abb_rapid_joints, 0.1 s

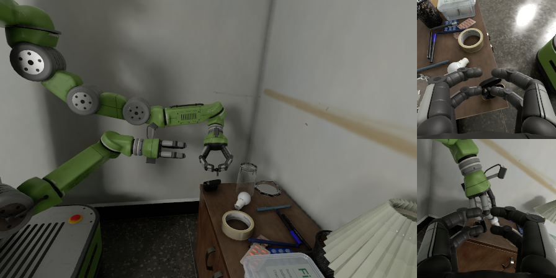R joints -52 -14 38 85 -54 -70 148, 553 71 157, 99 -6 -8, -2 -90 44, 12, tips 18 -14 131, 18 14 131, -18 14 131, -18 -14 131. L joints 1 49 18 31 89 -126 36, 660 30 97, -9 -69 -72, -97 23 -10, 13, tips 18 15 131, 18 -14 131, -18 -15 130, -18 15 130. Torso joints 232. Camera 459 -609 445, 23 92 -32, 97 -22 8
T_ROB_R: MoveAbsJ [-52.0,-14.2,37.8,84.9,-53.6,-69.6,148.3], vmax, fine, tool0;
T_ROB_R: g_MoveTo 12.0;
T_ROB_R: Set_thumb [18.4,-14.2,130.9];
T_ROB_R: Set_index [18.4,13.8,130.9];
T_ROB_R: Set_middle [-18.4,13.6,130.7];
T_ROB_R: Set_ring [-18.4,-13.7,130.9];
T_ROB_L: MoveAbsJ [0.6,48.6,17.8,31.3,89.3,-126.1,36.0], vmax, fine, tool0;
T_ROB_L: g_MoveTo 12.9;
T_ROB_L: Set_thumb [18.4,14.7,131.1];
T_ROB_L: Set_index [18.4,-14.2,130.6];
T_ROB_L: Set_middle [-18.4,-14.6,130.4];
T_ROB_L: Set_ring [-18.4,14.6,130.3];
Set_torso [232.4];

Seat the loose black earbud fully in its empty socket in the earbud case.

T_ROB_R: Set_thumb [18.4,-13.5,130.4];
T_ROB_R: Set_index [18.4,13.3,130.6];
T_ROB_R: Set_middle [-18.4,13.3,130.4];
T_ROB_R: Set_ring [-18.4,-13.3,130.8];
T_ROB_L: MoveAbsJ [1.6,46.2,18.0,32.7,88.7,-123.7,35.9], vmax, fine, tool0;
T_ROB_L: g_MoveTo 13.1;
T_ROB_L: Set_index [18.4,-14.4,130.7];
T_ROB_L: Set_middle [-18.4,-8.6,128.4];
T_ROB_L: Set_ring [-18.4,8.8,127.6];
